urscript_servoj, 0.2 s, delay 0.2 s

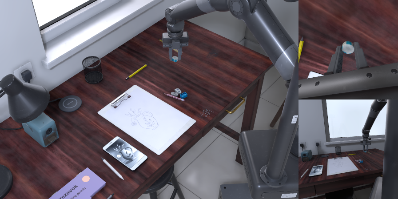R joints -37 49 0 78 0 54 37, 592 420 66, -1 0 -100, 0 -100 0, 27. Camera -859 551 1207, 72 0 -69, -4 -100 -4
servoj([-0.6506, 0.8552, 0.0081, 1.3546, 0.0059, 0.9397, 0.6515])
rq_move(193)

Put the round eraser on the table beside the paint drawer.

servoj([-0.5901, 0.9283, 0.0061, 1.2969, 0.0034, 0.9124, 0.5904])
rq_move(215)
